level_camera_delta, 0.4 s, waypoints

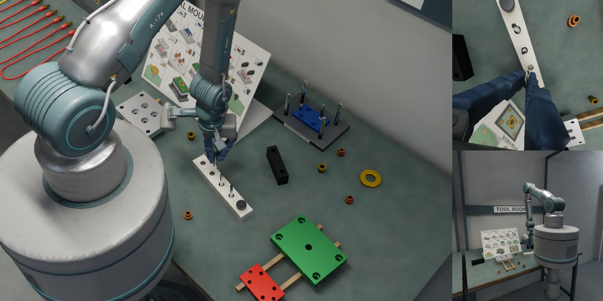R -36 1062 817, 1 100 1, -100 1 1, 6. Base. Camera 1156, 0 79 62, 100 0 0

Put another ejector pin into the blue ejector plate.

R628436576499514500494 B500500500
